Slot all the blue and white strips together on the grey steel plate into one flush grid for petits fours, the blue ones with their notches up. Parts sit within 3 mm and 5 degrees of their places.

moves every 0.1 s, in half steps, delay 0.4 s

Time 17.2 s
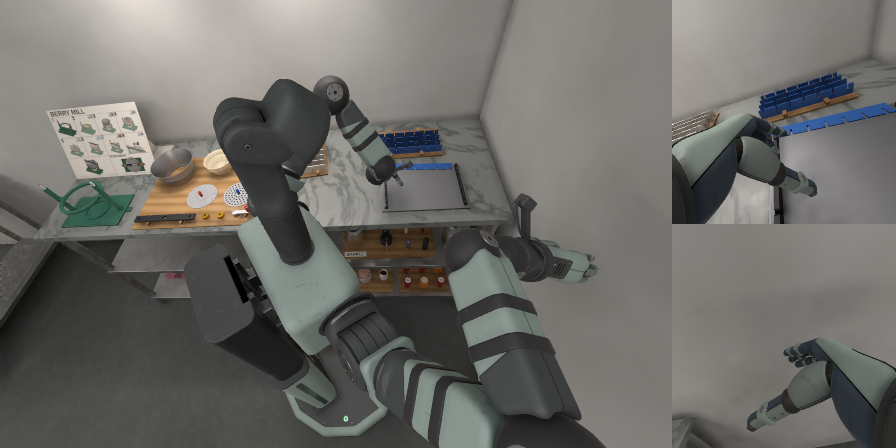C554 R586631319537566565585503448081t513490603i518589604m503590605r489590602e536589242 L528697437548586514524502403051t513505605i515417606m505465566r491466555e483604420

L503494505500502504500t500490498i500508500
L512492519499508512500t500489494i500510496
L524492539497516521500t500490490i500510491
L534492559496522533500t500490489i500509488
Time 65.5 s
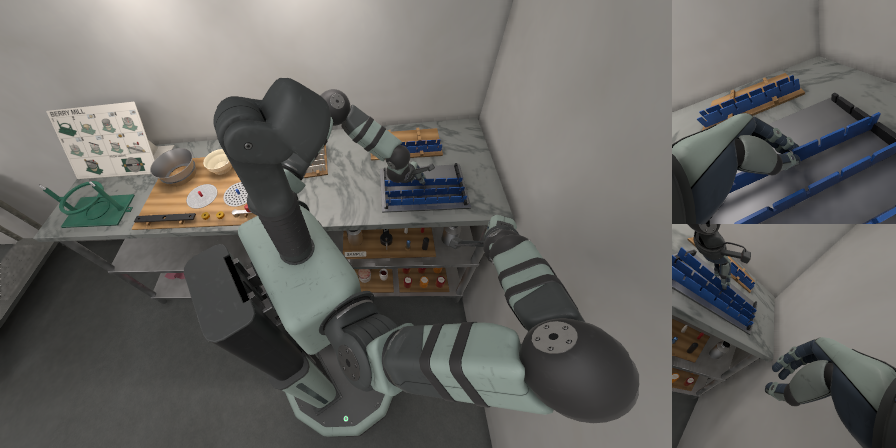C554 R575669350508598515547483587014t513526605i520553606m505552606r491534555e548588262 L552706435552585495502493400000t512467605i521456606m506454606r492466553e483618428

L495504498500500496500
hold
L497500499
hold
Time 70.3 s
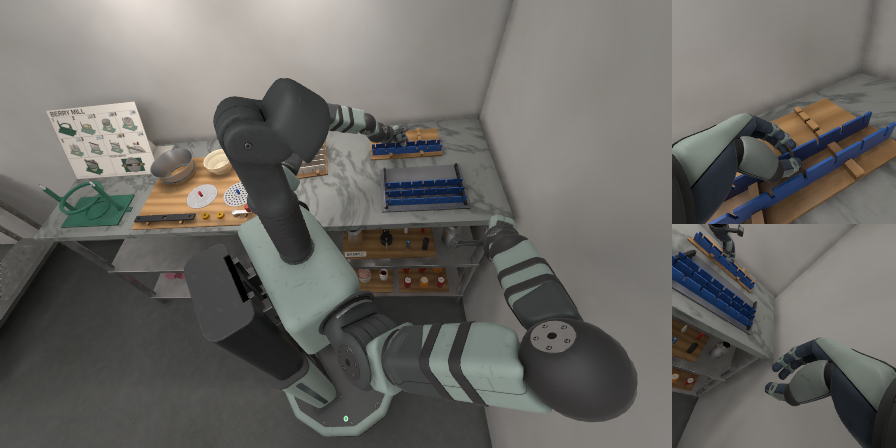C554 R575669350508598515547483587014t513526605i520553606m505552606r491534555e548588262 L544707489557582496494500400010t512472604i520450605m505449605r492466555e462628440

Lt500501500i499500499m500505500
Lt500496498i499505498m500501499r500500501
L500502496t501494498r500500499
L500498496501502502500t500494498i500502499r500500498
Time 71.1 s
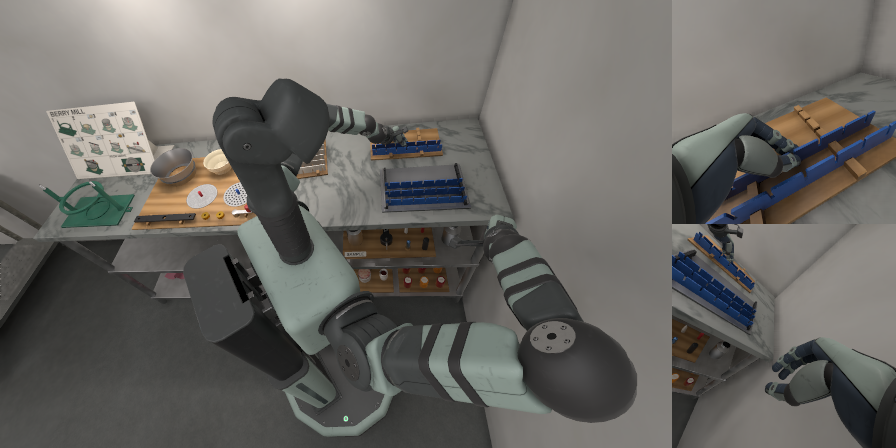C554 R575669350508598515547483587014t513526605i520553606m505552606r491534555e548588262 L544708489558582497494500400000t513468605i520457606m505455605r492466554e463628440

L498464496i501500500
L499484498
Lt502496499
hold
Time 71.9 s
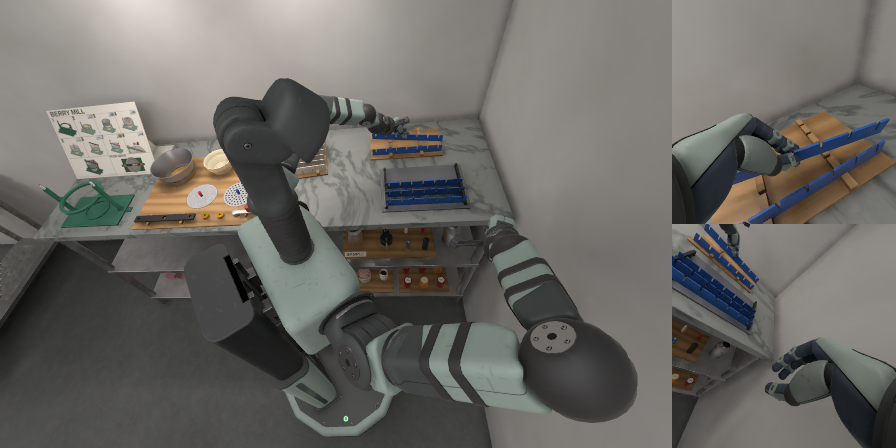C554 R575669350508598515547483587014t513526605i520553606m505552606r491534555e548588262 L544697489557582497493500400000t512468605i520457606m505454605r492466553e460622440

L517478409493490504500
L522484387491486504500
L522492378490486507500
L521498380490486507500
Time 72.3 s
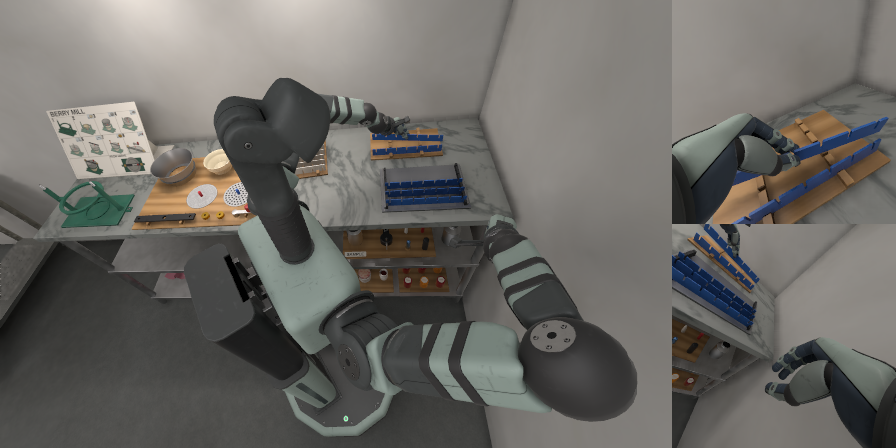C554 R575669350508598515547483587014t513526605i520553606m505552606r491534555e548588262 L544696487556582496494499400000t512468605i521457606m505454605r492466553e460621439

L519502395491488504500
L515512417493490504500
L508518440495492503500e542510481
L505518464
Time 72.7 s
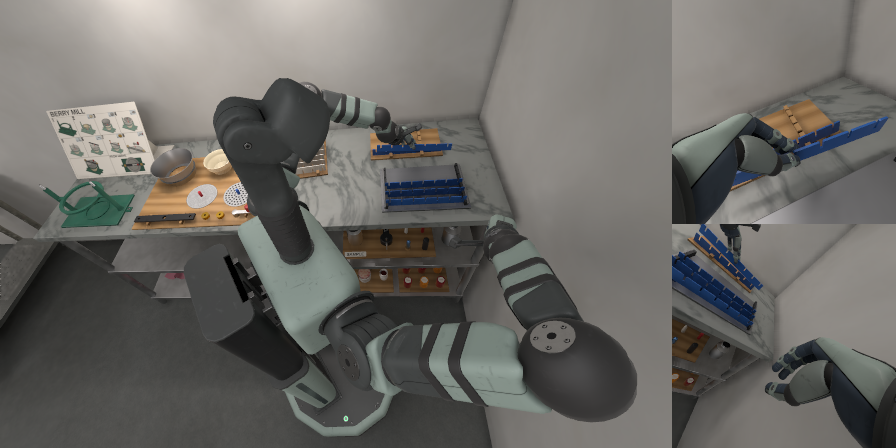C554 R575669350508598515547483587014t513526605i520553606m505552606r491534555e548588262 L549693462553585495504492400000t512468605i521457606m505454605r492466553e469613433

L503512483498498501500
hold
hold
L497498499
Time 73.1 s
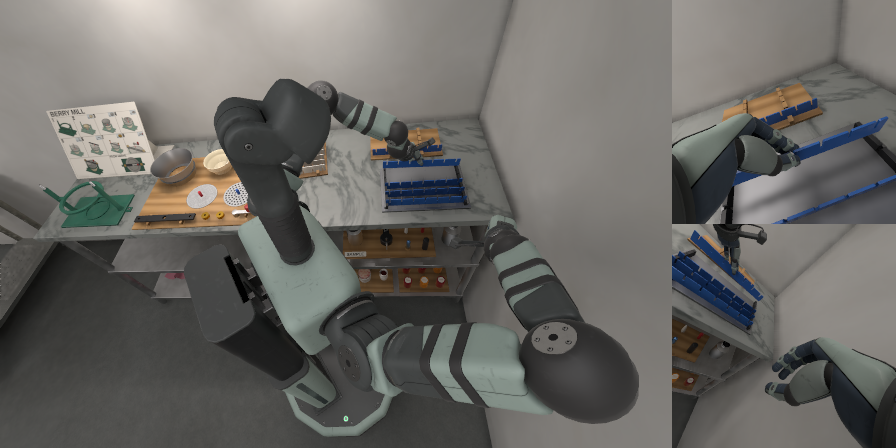C554 R575669350508598515547483587014t513526605i520553606m505552606r491534555e548588262 L551696447551586495511488401000t512468605i521457606m505454605r492466553e476613430

hold
hold
hold
hold
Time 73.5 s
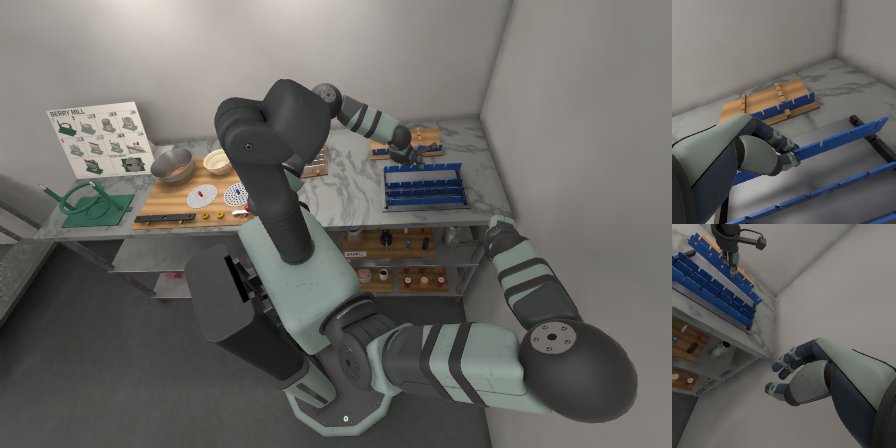C554 R575669350508598515547483587014t513526605i520553606m505552606r491534555e547588262 L552697445551586495512487402000t512468605i521457606m505454605r492466553e478614429

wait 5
L498500501
L498504501498502501500
L497506499497504499500
L497506499497504499500
L497506499
L498508501
L497508499
L497508499
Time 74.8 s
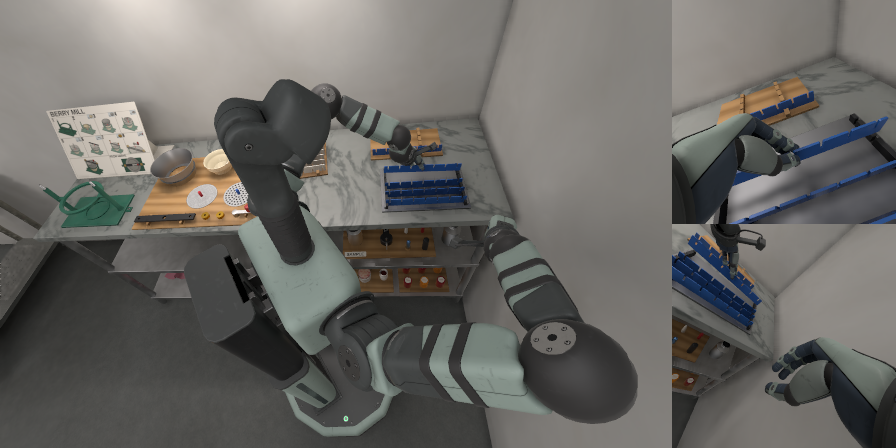C554 R575669350508598515547483587014t513526605i520553606m505552606r491534555e547589262 L552698445551586493510486401000t512468605i521457606m505454605r492466553e477614429

L497510499
L499510498
L499510498
L497510499
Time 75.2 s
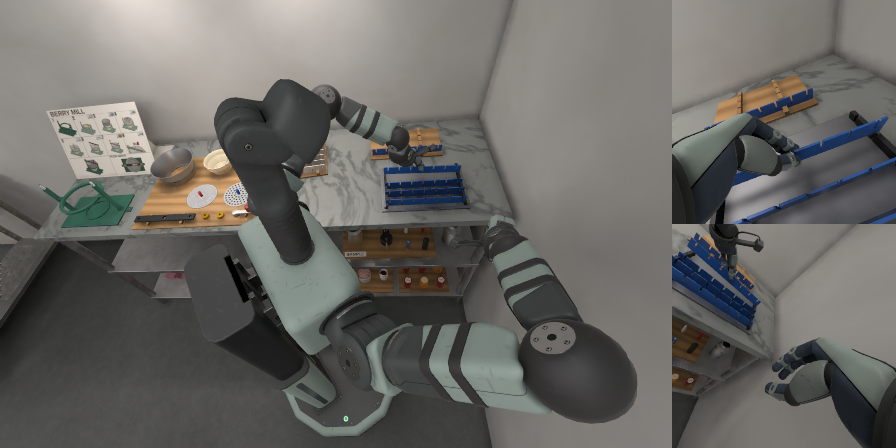C554 R575669350508598515547483587014t513526605i520553606m505552606r491534555e547589262 L552700445551586492509486401000t512468605i521457606m505454605r492466553e477615430

L497510499
L497510499
L499508498
L501508497
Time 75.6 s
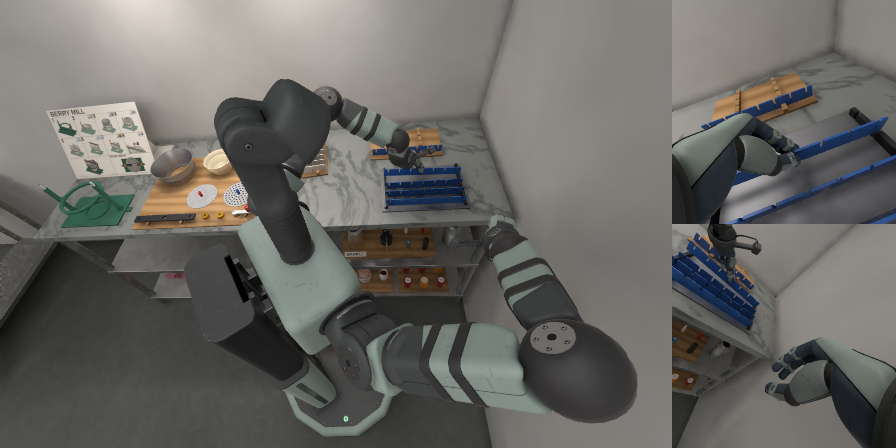C554 R575669350508598515547483587014t513526605i520553606m505552606r491534555e547589262 L552702445551586492509486401000t512468605i521457606m505454605r492466553e478616430

L502506499
L502506499
L499504498501502497500
L499506498500500496500
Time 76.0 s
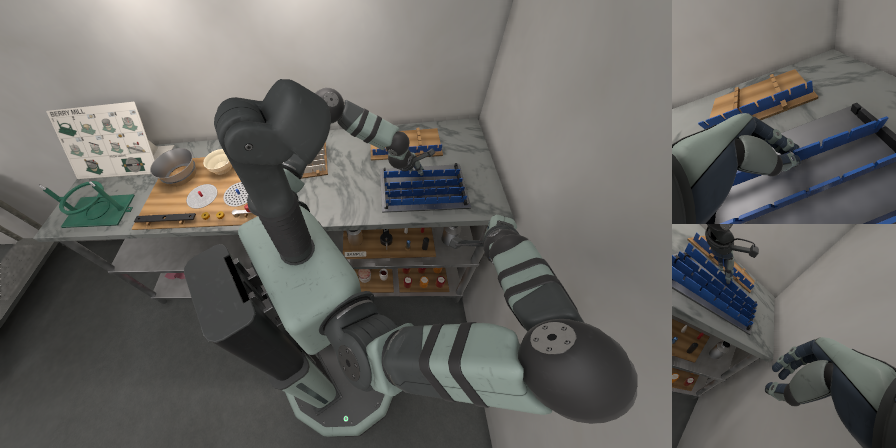C554 R575669350508598515547483587014t513526605i520553606m505552606r491534555e547589262 L552705445551586492509486401000t512468605i521457606m505454605r492466553e479618430

L497506499499500494500
L496506500499500494500
L496504500500500496500
hold
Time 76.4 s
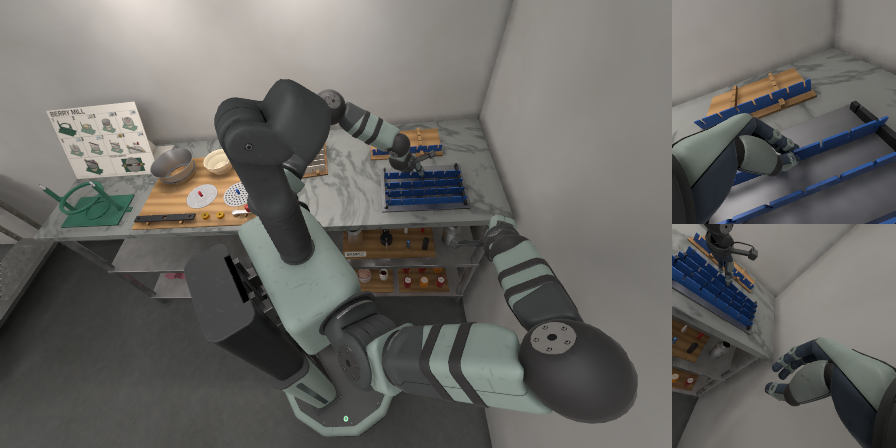C554 R575669350508598515547483587014t513526605i520553606m505552606r491534555e547589262 L552707445551585492509486401000t512468605i521457606m505454605r492466553e480619430

hold
L498500496t501497499
Lt500499500m500501500
Lt500501500i500499500m500499500
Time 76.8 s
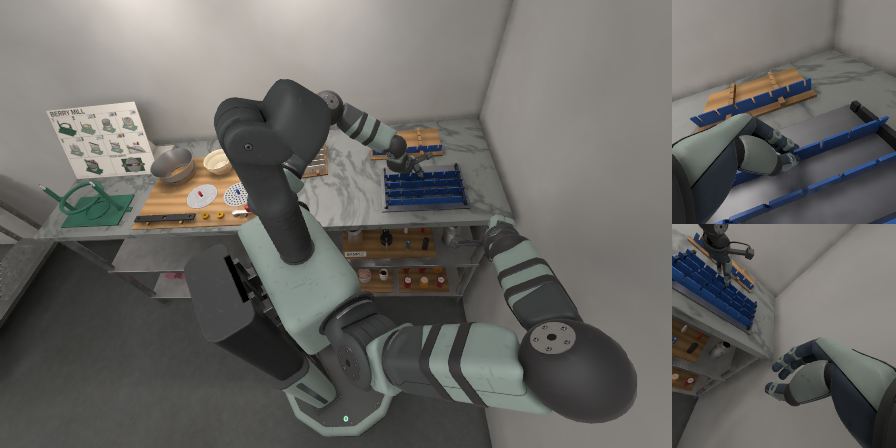C554 R575669350508598515547483587014t513526605i520553606m505552606r491534555e547589262 L552708445555583492509485402000t512468605i521457606m505454605r492466553e478620431

L497498499
L497492499t500501500i500498501m500499500
L499482498t500501500m500498500
L500462500t500503500i500495501m500496500
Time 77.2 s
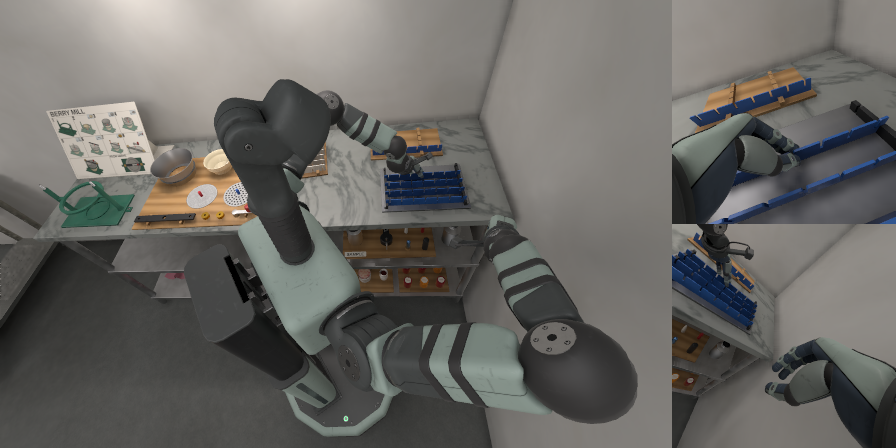C554 R575669350508598515547483587014t513526605i520553606m505552606r491534555e547589262 L552708445555583492509485402001t512469605i521457606m505454605r492466553e478620431

L496446506t500506499i500491500m500493500r500500501
L491446527504504498500t501504499i500491499r500500502
L484458553507508496500i500494499m500497500r500500502
L475478586510510497500m500501500r500500502
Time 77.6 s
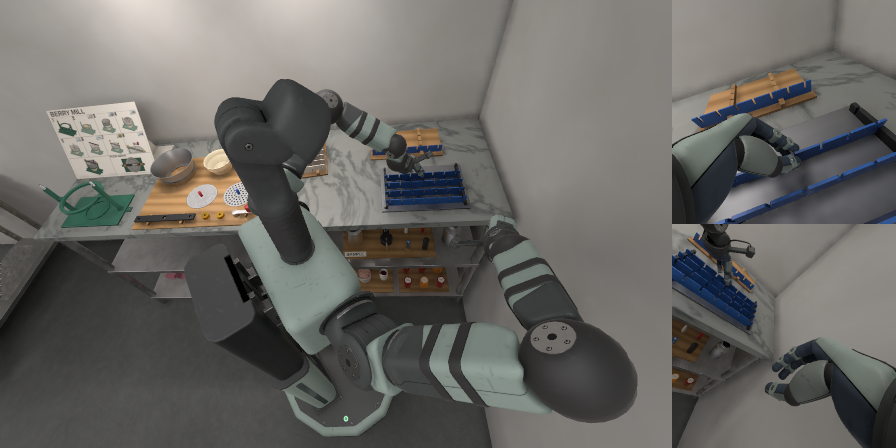C554 R575669350508598515547483587014t513526605i520553606m505552606r491534555e547589262 L552706445555583492508485402004t512470605i520456606m505452605r492466553e478619431

L472490610513512498500
L471498613514512497500m500501500
L472500601513512496500e454528525
L477502576510510497500i500501500
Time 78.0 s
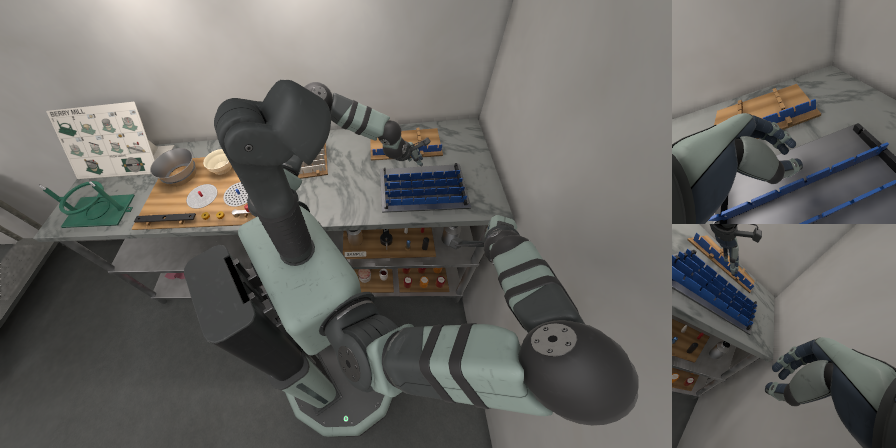C554 R575669350508598516547482587014t513526605i520553606m505552606r491534555e547589262 L550696453556583493505488401016t513474604i520447605m505446605r492466554e472614433

L484506554506506499500
L492514529504504500500
L495522512
L497520504502500499500
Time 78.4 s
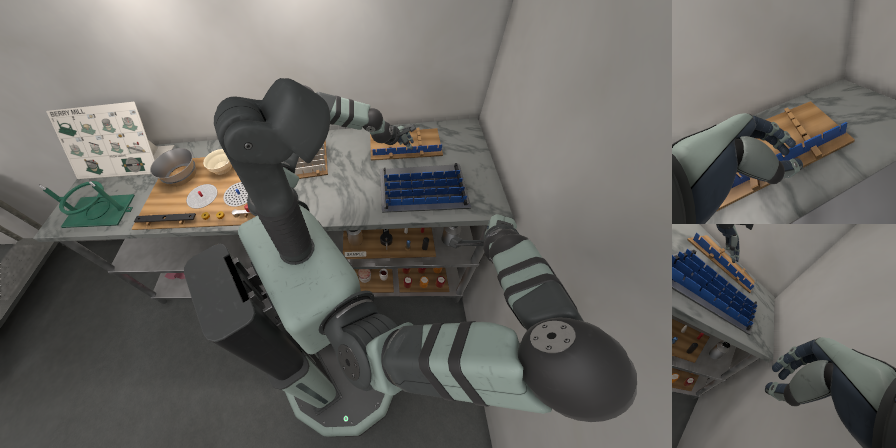C554 R575669350508598515547483587014t513526605i520553606m505552606r491534555e548588262 L545696475557582495496497400015t513474604i520447605m505447605r492466555e461618438

L497512499
L498504496
hold
hold
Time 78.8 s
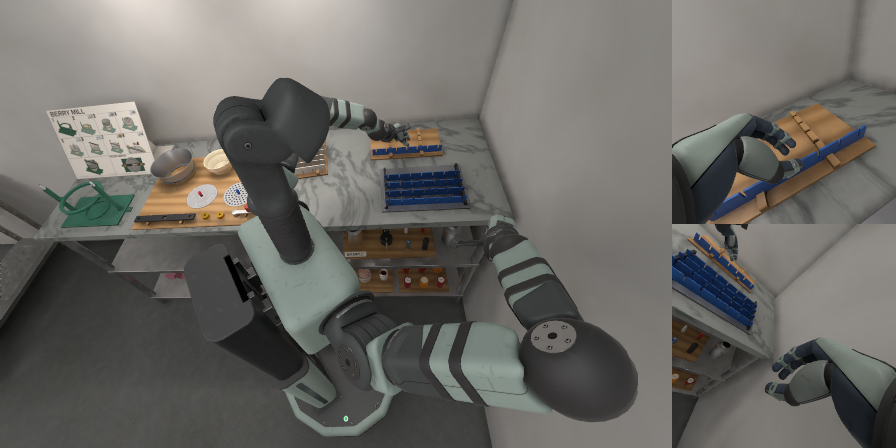C554 R575669350508598515547483587014t513526605i520553606m505552606r491534555e548588262 L544700481557582496493500400015t513474604i520448605m505447605r492466555e459621440

hold
hold
hold
L501498497
hold
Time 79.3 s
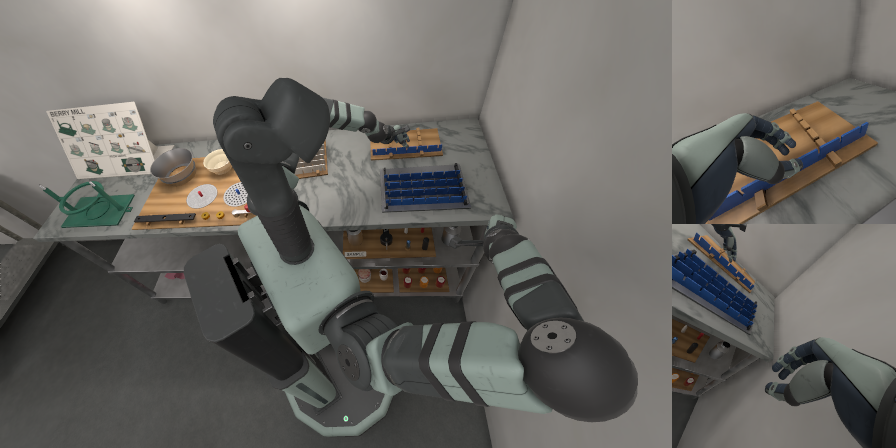C554 R575669350508598515547483587014t513526605i520553606m505552606r491534555e548588262 L544701481557582496493500400015t513474604i520448605m505447605r492466555e459622440

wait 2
L496504497
L497512499
L499526498
L500532500t500499500i500502500m500501500
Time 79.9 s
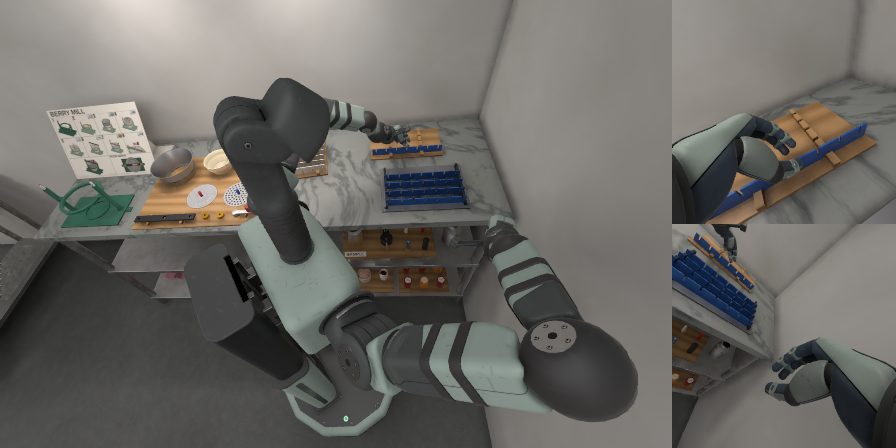C554 R575669350508598515547483587014t513526605i520553606m505552606r491534555e548588262 L544701481557582496493500400015t513474604i520448605m505447605r492466555e459622440

L499528498t500496500i500505500m500505500
L499518498i500506500
Lt500496500i500506500m500505500
Lt500496500i500506500m500505500
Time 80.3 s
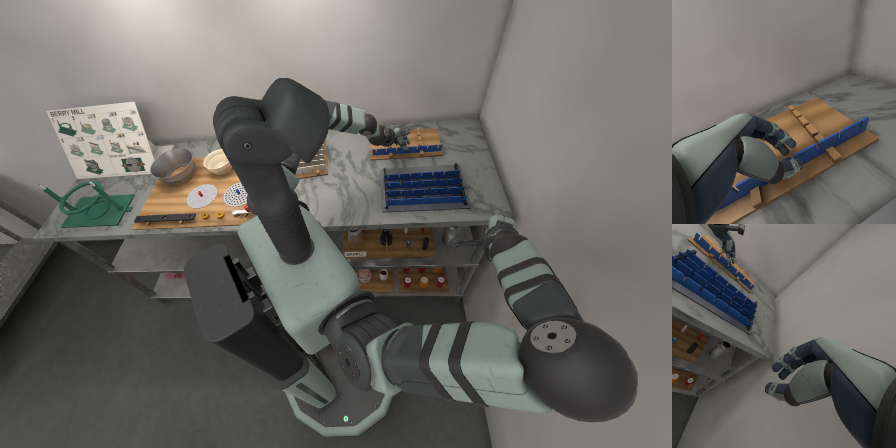C554 R575669350508598515547483587014t513526605i520553606m505552606r491534555e548588262 L544705481557582496493500400015t513474604i520448605m505447605r492466555e460624440

Lt500496500m500505500
Lt500496500i499502499m500505500
Lt500499500i499503499m500501500
Lt500496498i499505498m500502498r499500500
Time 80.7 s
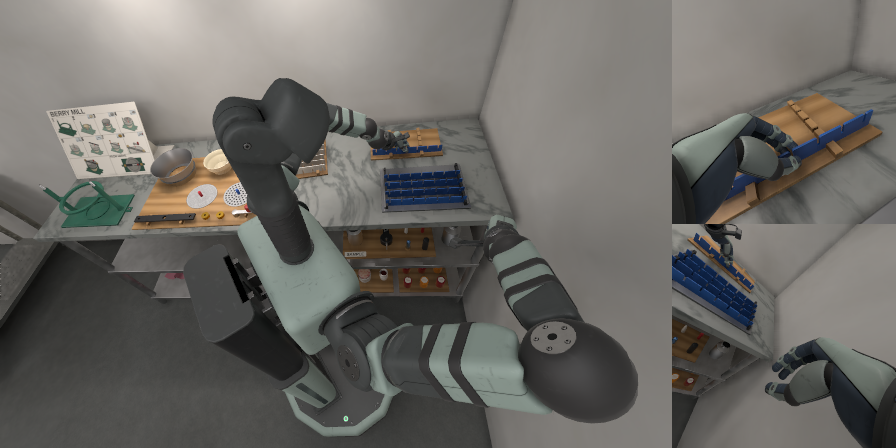C554 R575669350508598515547482587014t513526605i520553606m505552606r491534555e548588262 L544708481557582496494500400004t513470604i521454606m505453605r492466554e462626440

Lr500500499
L500496496t500497499i499504499r500499498
L502484495499502498500
L500460496t500497499i499503499
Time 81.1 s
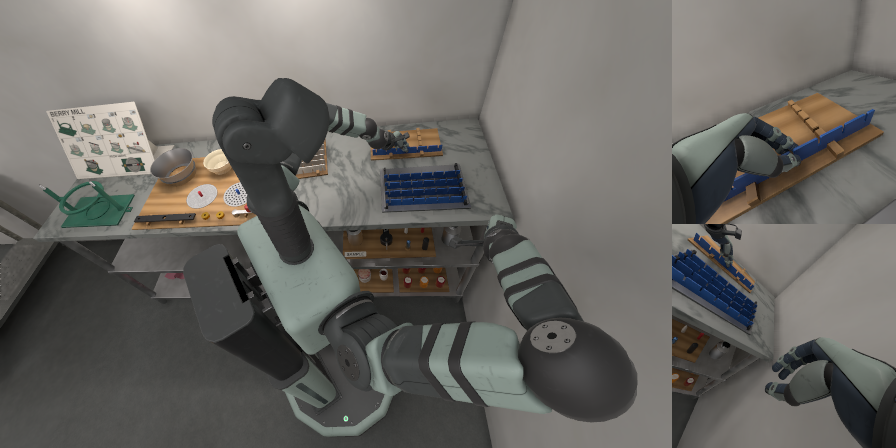C554 R575669350508598515547483587014t513526605i520553606m505552606r491534555e548588262 L544708482557582496494500400000t513469605i521456606m505455606r492466554e462626440

L500440496i499502499m500501500
L498446496
L499464498
L497484499t501496499i500499500m499502499
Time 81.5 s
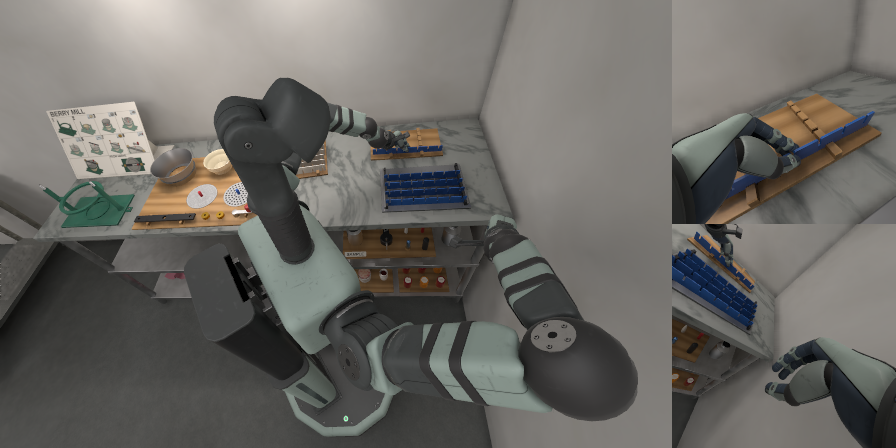C554 R575669350508598515547483587014t513526605i520553606m505552606r491534555e548588262 L544706481557582496493500400000t513469604i521457606m506456605r492465552e461625440

hold
hold
hold
L502492490498498501500t502496499
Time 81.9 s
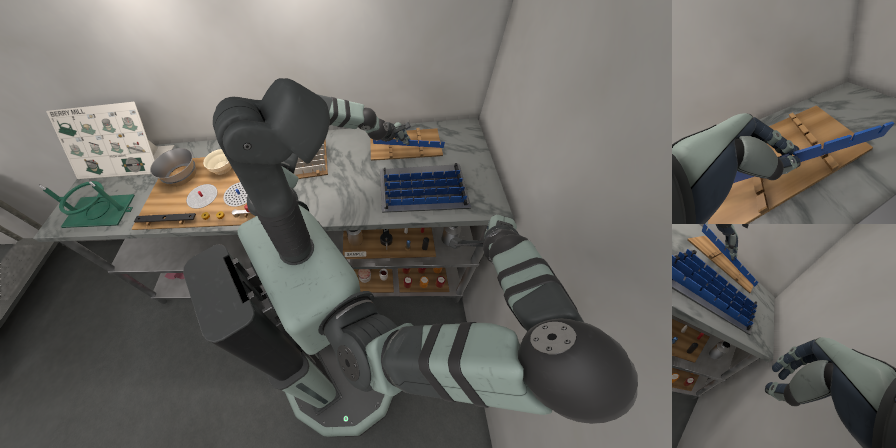C554 R575669350508598515547483587014t513526605i520553606m505552606r491534555e548588262 L544697481558582496493500400000t512470604i520459605m506455605r492465552e458620439

L506486477496496502500r500501501
L517480449493490504500
L525482425490484507500
L531488413488480508500
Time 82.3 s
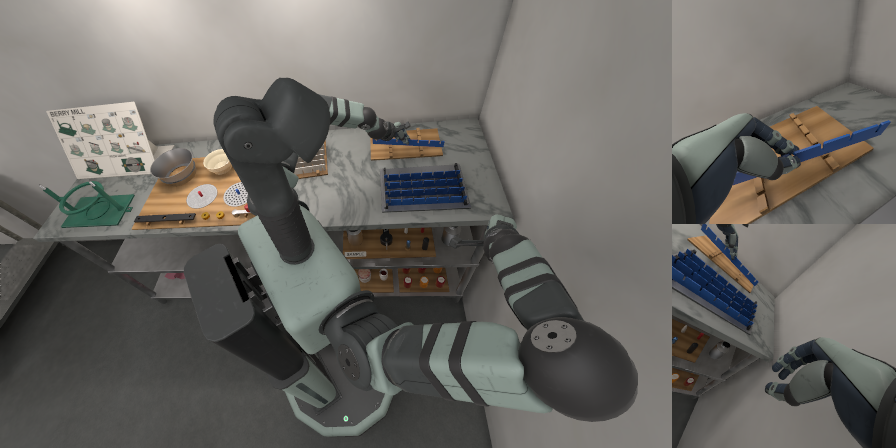C554 R575669350508598515547483587014t513526605i520553606m505552606r491534555e548588262 L544697481557582496493499400000t512470604i519459605m505456605r492465552e458620439

L529498414487480506500
L523510429489484505500
L515518448491488504500
L507516470495492503500
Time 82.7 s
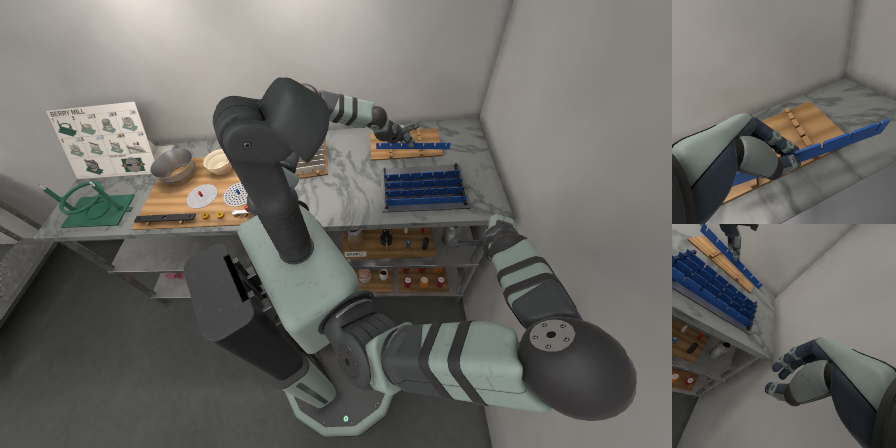C554 R575669350508598515547483587014t513526605i520553606m505552606r491534555e548588262 L548694470555583495502494400000t512470604i519459605m505456605r492466553e463616437

L504508485
L500504496
hold
L497498499
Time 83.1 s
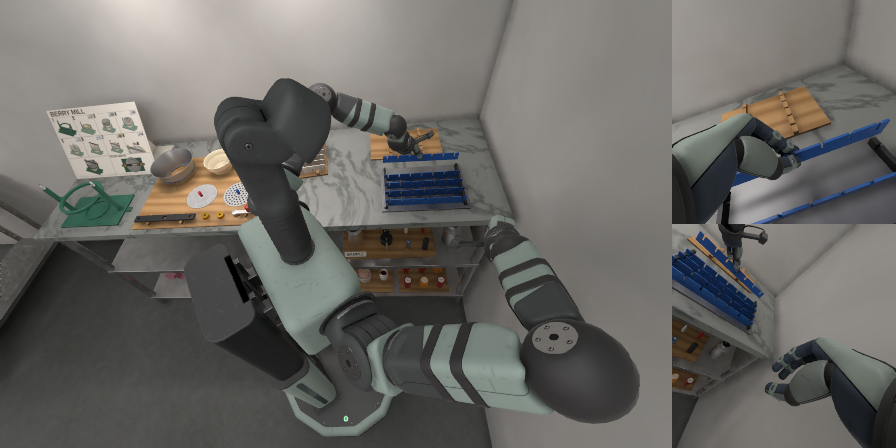C554 R575669350508598515547483587014t513526605i520553606m505552606r491534555e548588262 L552697456552585495513487402000t512470604i519459605m505456605r492466553e474615432

hold
hold
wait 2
L498498501
hold
